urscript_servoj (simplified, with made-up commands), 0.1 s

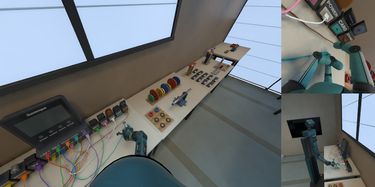R joints 11 -1 82 57 -74 -1, 515 76 42, 85 32 -43, 48 -80 36, 37, tips 0 30 107, 23 13 152, -21 12 152. Torso joints 831. Base. Head -8 45. Camera 110 -12 848, 70 -10 -71, -14 -99 0
servoj([0.1952, -0.0230, 1.4289, 0.9985, -1.2949, -0.0165])
rq_move(191)
set_thumb([0.000, 0.030, 0.107])
set_index([0.023, 0.013, 0.152])
set_middle([-0.021, 0.012, 0.152])
set_torso([0.831])
set_base([0.000, 0.000, 0.0000])
set_head([-0.1446, 0.7897])

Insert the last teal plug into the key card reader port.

servoj([0.1844, -0.0205, 1.4243, 1.0002, -1.2851, -0.0128])
set_thumb([0.000, 0.029, 0.106])
set_base([0.000, 0.000, -0.0002])
